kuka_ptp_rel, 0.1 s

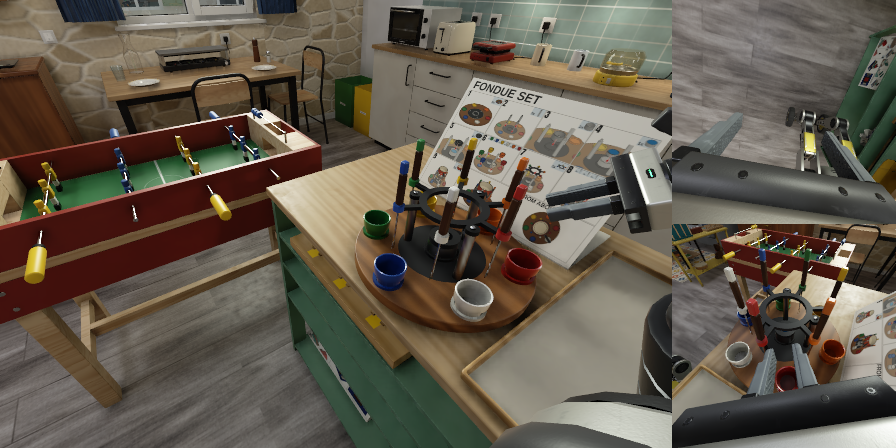R joints 68 131 -90 99 -17 55 -105, 251 -555 185, 75 36 -56, 55 -81 20, 24. L joints 114 79 -92 121 -74 106 -135, 330 330 231, 0 0 -100, 0 -100 0, 110. Torso joints 389. Base. Head -34 37. Camera 112 -49 456, 66 -45 -61, -56 -83 0

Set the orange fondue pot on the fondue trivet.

R: PTP_REL {A1 -2.76, A2 -0.99, A3 2.83, A4 -1.16, A5 -3.21, A6 4.05, A7 -1.71}
R: GRIP(26.8)
